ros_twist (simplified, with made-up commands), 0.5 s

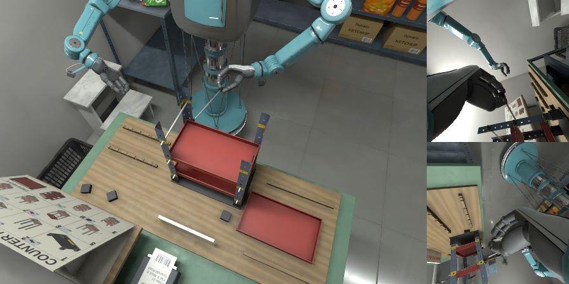R 604 -145 1024, 49 86 -15, -64 24 -73, 16, tips 15 31 124, 24 62 125, 7 62 125. L 431 212 1013, 92 -28 -26, 21 94 -27, 7, tips 16 -36 124, 24 -58 126, 6 -56 125. Base. Camera 1089 460 1785, -46 -21 -86, -39 92 -1

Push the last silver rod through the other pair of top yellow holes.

right_twist: {linear: {x: 0.000, y: 0.000, z: 0.000}, angular: {x: 0.00, y: 0.00, z: 0.00}}
right_gripper: {position: 0.017}
right_thumb: {thumb_x: 0.000, thumb_y: 0.000, thumb_z: 0.000}
right_index: {index_x: 0.000, index_y: 0.000, index_z: 0.000}
right_middle: {middle_x: 0.000, middle_y: 0.000, middle_z: 0.000}
left_twist: {linear: {x: -0.049, y: 0.195, z: 0.116}, angular: {x: 0.09, y: -0.09, z: 0.13}}
left_gripper: {position: 0.000}
left_thumb: {thumb_x: 0.000, thumb_y: 0.000, thumb_z: 0.000}
left_index: {index_x: 0.000, index_y: 0.000, index_z: 0.000}
left_middle: {middle_x: 0.000, middle_y: 0.000, middle_z: 0.000}
cmd_vel: {linear: {x: 0.000, y: 0.000}, angular: {z: 0.000}}
